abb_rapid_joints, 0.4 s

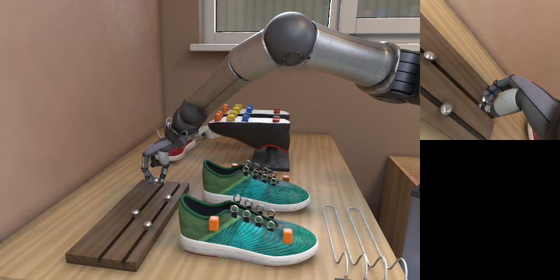R joints 109 14 -59 92 112 -31 -69, 395 -577 54, 0 0 -100, 52 -85 0, 11, tips 13 29 105, 20 52 106, 6 52 106, -8 34 51. Torso joints 742. Base. Camera 855 112 382, -66 -70 -27, -73 68 0
MoveAbsJ [109.4,14.2,-58.9,92.2,111.9,-30.9,-68.9], vmax, fine, tool0;
g_MoveTo 10.9;
Set_thumb [12.9,28.7,104.8];
Set_index [20.5,52.4,105.5];
Set_middle [5.7,52.0,105.6];
Set_ring [-8.1,34.0,51.5];
Set_torso [742.3];
Set_base [0.0,0.0,0.0];

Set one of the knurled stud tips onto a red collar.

MoveAbsJ [122.7,12.2,-69.3,101.3,102.7,-43.4,-79.3], vmax, fine, tool0;
g_MoveTo 0.0;
Set_thumb [13.9,40.8,101.1];
Set_index [19.5,47.4,104.6];
Set_middle [5.0,45.5,103.4];
Set_ring [-8.1,34.0,49.1];
Set_base [-0.1,0.0,0.0];
